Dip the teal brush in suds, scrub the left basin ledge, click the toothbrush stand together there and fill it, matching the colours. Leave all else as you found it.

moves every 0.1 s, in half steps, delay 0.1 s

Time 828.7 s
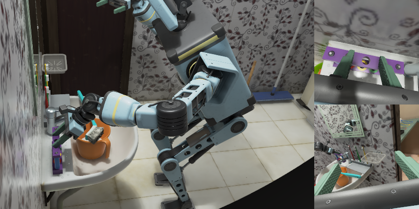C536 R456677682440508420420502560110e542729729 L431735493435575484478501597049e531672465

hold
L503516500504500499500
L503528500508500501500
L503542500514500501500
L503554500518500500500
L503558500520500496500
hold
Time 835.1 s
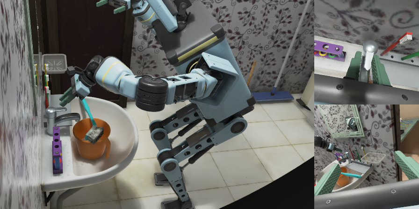C536 R456677682440508420420503560110e541729729 L430718532435574484477501597022e512661482

L460542557500500494500
L466544530502500496500
L478532511502500496500
L489516502
L496506501
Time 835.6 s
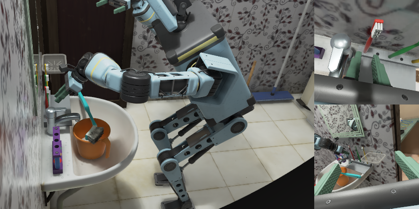C536 R456677682440508420420503560110e541729729 L422727546439577484476502597022e500666495

hold
hold
L490504495
L478508493
L467512489
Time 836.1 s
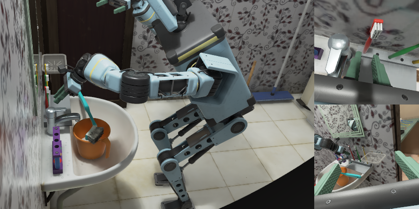C536 R456677682440508420420502560110e541729729 L420728546439577484477501597022e500667495

L461512489e491508514
L465512491e489504518
L473508494e494506511
L485504495
hold
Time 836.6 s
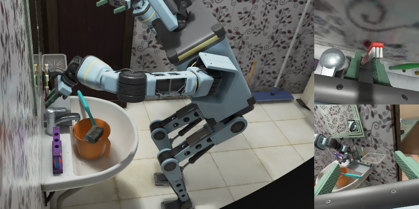C536 R456677682440508420420502560110e542728729 L412731543439577484477501597022e498669499

hold
L500500500500500500478
L500500500
hold
hold
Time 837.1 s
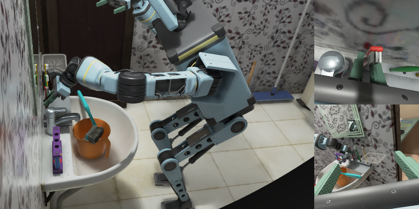C536 R456677682440508420420503560110e542729729 L411731543439577484477501597012e497669499

hold
hold
L500484500
L500466500
L503446500
L513438502
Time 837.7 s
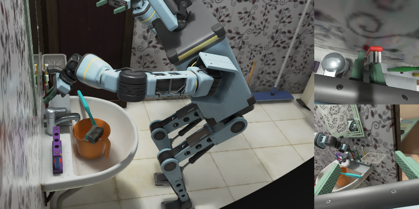C536 R456677682440508420420503560110e542729729 L411727543439577484477501597011e498668499

L536438508
L559442512e524456479
L562430509e528452478
L551414500e531448481
L541412483
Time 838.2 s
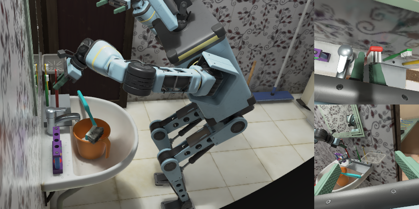C536 R456677682440508420420503560110e542729729 L423709545438577484477501597011e503657494

L535420461
L530446431499500499500
L528474408497500500500
L523496397e562512434
L519506395e563518439
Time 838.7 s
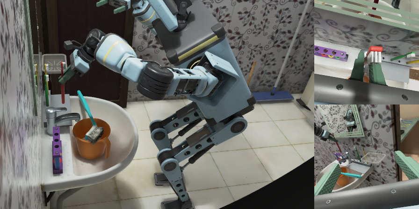C536 R456677682440508420420503560110e542729729 L431694529439577484477502597011e515651482

L516514395e561522446
L514520395499500499500e558528451
L509522396e555530457
L505528397e550530463
L503530404499500501500e546526470
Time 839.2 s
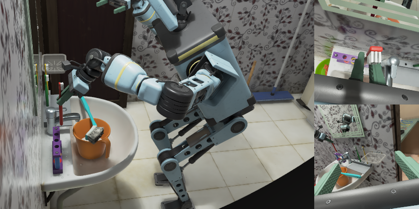C536 R456677682440508420420502560110e542729729 L434698500439577484477503597011e531657468

L502530415
L496528442
L493526471
L494516490
hold
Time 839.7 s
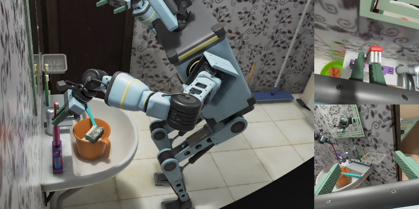C536 R456677682440508420420503560110e542729729 L434706484438577483477503597011e538663463

hold
hold
L500510506
L498522510500500497500
L498534507
L499542501500500500500
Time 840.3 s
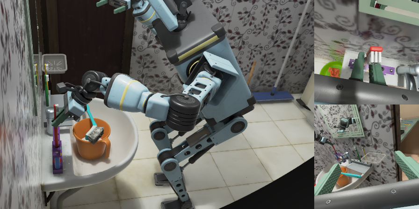C536 R456677682440508420420503560110e542729729 L433708485439577483477503597011e538664463

L500560500
L500576500
L500574500e494522500
L500560500e491516502
L500542500
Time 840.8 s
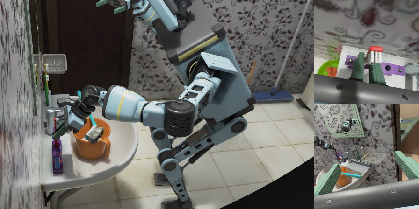C536 R456677682440508420420503560110e542729729 L433725485439578483477503597011e536670463

L500530500
L500514500
hold
hold
L500500500500500500510
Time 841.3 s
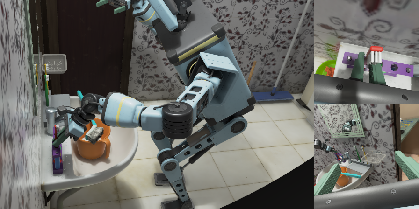C536 R456677682440508420420503560110e542729729 L433731485439577483477503597011e535672463

L500500500500500500507
hold
hold
hold
hold
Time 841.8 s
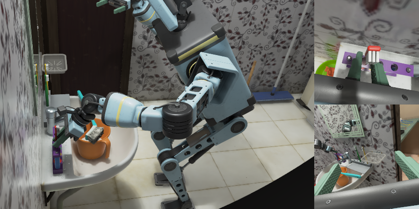C536 R456677682440508420420503560110e542729729 L433732485439577483477503597018e535672463

L507496502
L521492506
L536484514
L547478526
L536472543
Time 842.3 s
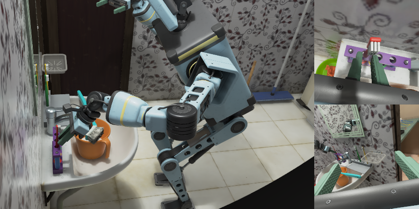C536 R456677682440508420420503560110e542729729 L439729488439577483477503597018e539672461

L503470567
L475470583e440476529
L465470593e424472541
L466474597500498500504e425474545
L468480600e426480549
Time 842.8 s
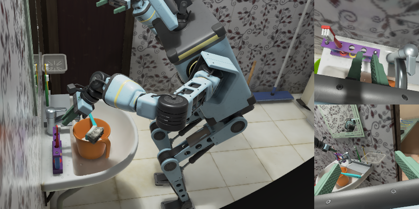C536 R456677682440507420420503560110e542728729 L437721508439577483477503597018e531667466

L470488602503500500500e426484558
L470490604e430488559
L474498603e432490565
L474502603
L472504605
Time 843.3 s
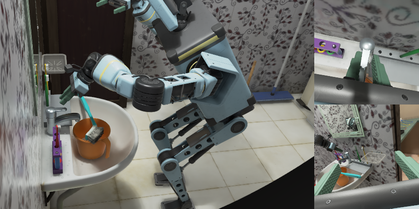C536 R456677682440508420420503560110e542729729 L429719535439577484477502597022e511663482

L471506603
L471512600
L467514601e449506590
L464516598501500501500e456510592
L463522597e462520593
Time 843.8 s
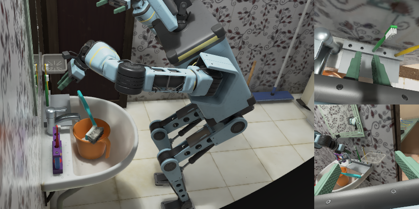C536 R456677682440508420420502560110e541729729 L421721563439577483477502597022e496664504

L462524595e467526596
L462524593e474526598
L468520576e482522585
L477516552e492516558
L487506528
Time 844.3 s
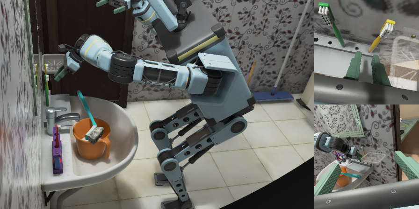C536 R456677682440508420420503560110e542729729 L412727586439577484476502597022e488670530

L496504511
L499500501
L500500500501500499500
hold
L500500500500500500500
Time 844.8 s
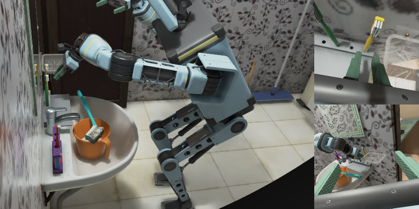C536 R456677682440508420420503560110e542729729 L411728589439577484476501597022e487671534

L493502498
L480506496
L469510492
L459514490
L459512490
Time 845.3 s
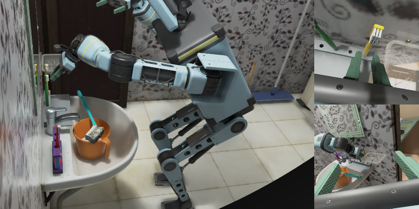C536 R456677682440508420420503560110e542729729 L406729588439577484476501597022e487673536

L466512492
L478506493
hold
hold
L500500500500500500478
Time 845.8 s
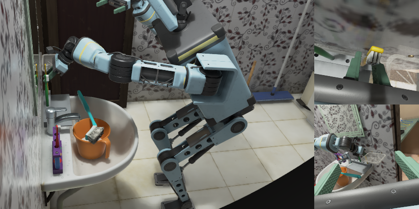C536 R456677682440508420420503560110e542729729 L400731586439577484477501597022e487677540

hold
hold
hold
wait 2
L500486500
L501466501
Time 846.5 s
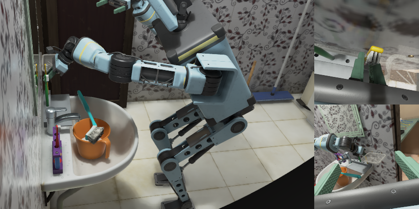C536 R456677682440508420420503560110e542729729 L400731586439577484477501597011e487677540

L503446500
L510436502
L535438506e506450479
L559444506e508446464
L562450480
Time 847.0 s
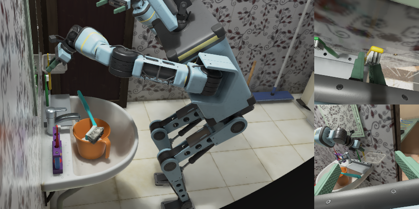C536 R456677682440508420420503560110e542729729 L405716587438577484477501597011e488668537

L554454447
L543454422
L538456410
L537456406500500500500
L537454406e542474409
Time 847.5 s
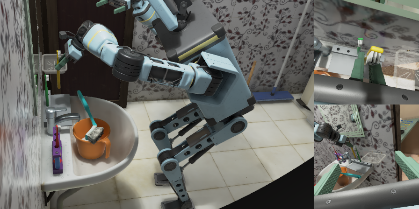C536 R456677682440508420420503560110e542729729 L418704570439577484477501597011e493658516

L536458404e549472414
L536464402
L534472400
L530480398
L528488395
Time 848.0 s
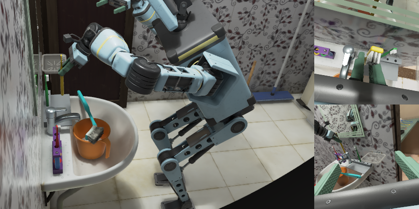C536 R456677682440508420420503560110e542729729 L427694544438577485477501597011e506653492

L525496395e564508430
L521506394
L518512393497500500500
L511522394
L505530397
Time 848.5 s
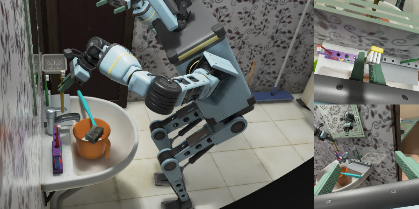C536 R456677682440508420420503560110e542729729 L433695515438577484477502597011e522657474

L500534401500500500500e549524465
L497536412
L494534442
L490532471
L492516491
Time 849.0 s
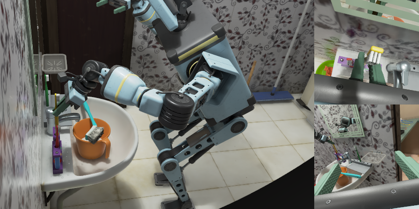C536 R456677682440508420420502560110e542729729 L432704494438577484477501597011e533664465

hold
hold
L500500500
L500502500
L500512500
L500522500
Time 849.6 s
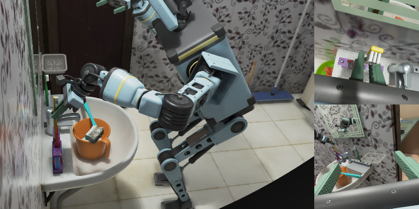C536 R456677682440508420420503560110e542729729 L431706493438577484477502597011e533665465

L500534500
L500544500
L500562500
L500576500
L500574500e493524501
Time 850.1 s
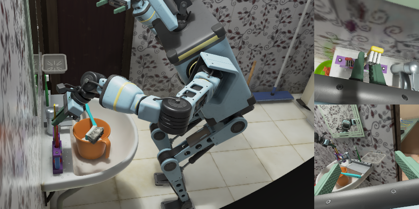C536 R456677682440508420420503560110e542729729 L431716493438577484477502597011e532670464

L500560500e496514501
L501542501e496514501
L500528500
L500516500
hold
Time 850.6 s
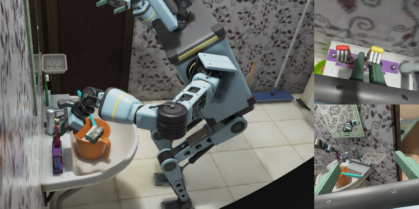C536 R456677682440508420420503560110e542729729 L431731493438577484477502597011e531675464

hold
L500500500
L500500500501500499510
L500500500501500499507
L499498501500500500500
hold
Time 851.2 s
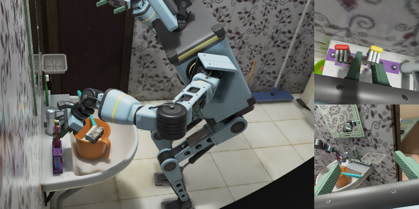C536 R456677682440508420420503560110e542729729 L431731493439578485477501597020e531675464

L500500500
hold
L503498500
L514494504
L526490509
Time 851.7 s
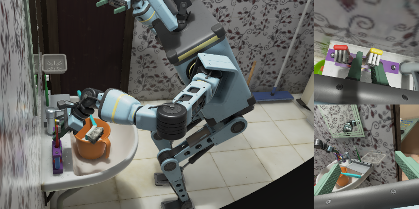C536 R456677682440508420420503560110e542729729 L431731494439577484477501597018e531675464

L541482517
L545474527
L521466545
L490464565500500500504
L471466582e434476537
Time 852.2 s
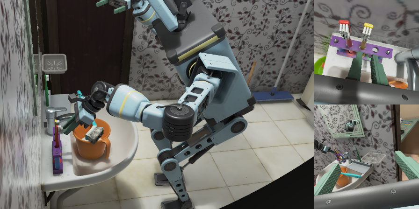C536 R456677682440508420420502560110e542729729 L440725500438577484477501597018e535673463

L466470589e428474545
L467478593e427478551
L471488597
L474496600
L476500599
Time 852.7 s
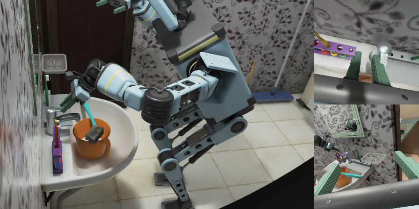C536 R456677682440508420420502560110e542729729 L432719524439577484477502597022e517668475

L476502599
L473506599e439496576
L467512596e441500581
L463520591e447512582
L461530583e456518577
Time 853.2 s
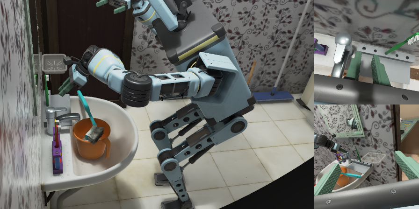C536 R456677682440508420420503560110e542729729 L425720550439577484477502597022e500667495

L459532571501498501500
L468532552
L480522531
L489510512
hold
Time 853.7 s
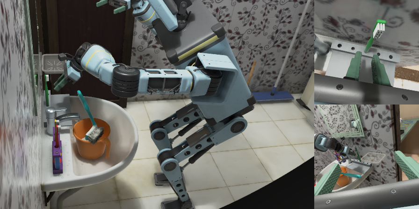C536 R456677682440508420420503560110e542729729 L416727567439577483476502597022e491672512

L500500500
hold
L499502499
L489504496
L478508493
L467512489
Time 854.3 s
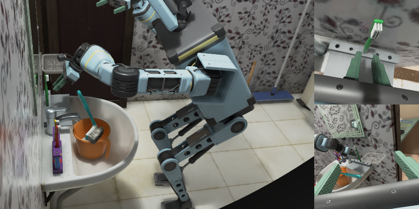C536 R456677682440508420420503560110e542729729 L415728567438577484476501597022e491673513

L461514489
L464512492
L472508493
L486504496
hold
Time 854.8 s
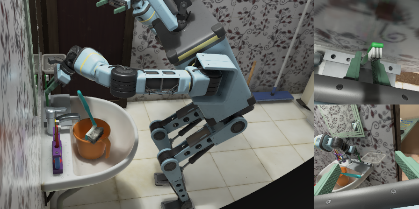C536 R456677682440508420420503560110e542729729 L406731565438577484476501597022e490676516

hold
L500500500500500500478
hold
hold
hold
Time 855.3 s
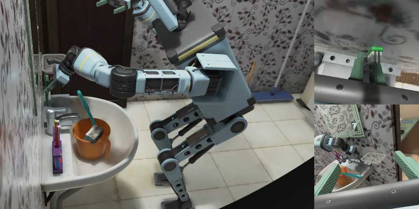C536 R456677682440508420420503560110e542729729 L406731565438577484476501597011e490676516

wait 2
L500484500
L500468500
L501448501
L510438505e504462496
L534438508e511456482
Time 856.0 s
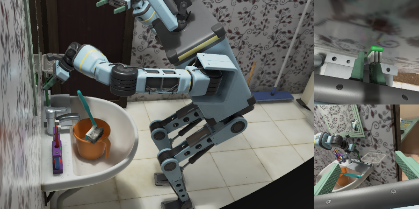C536 R456677682440508420420503560110e542729729 L406725565438577484476501597011e490673516

L558446508
L562442488
L556436464
L547434442
L541434432
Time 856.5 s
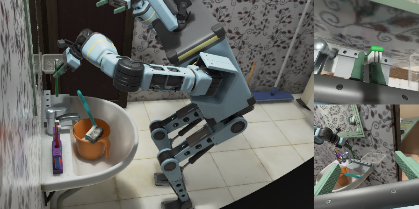C536 R456677682440508420420503560110e542729729 L418709563438577484476501597011e495663507

L537440422e548470431
L534452414500502500500e552478430
L531468406e558488427
L530482401
L526492400499500499500
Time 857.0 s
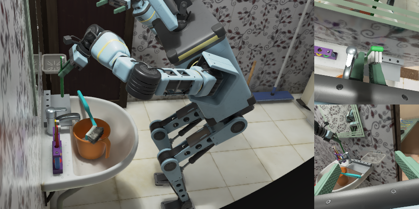C536 R456677682440508420420503560110e542729729 L428694541438577485477501597011e508656488

L522500398
L513514397
L505528400
L496540408e546526462
L489546421499500501500e533524474
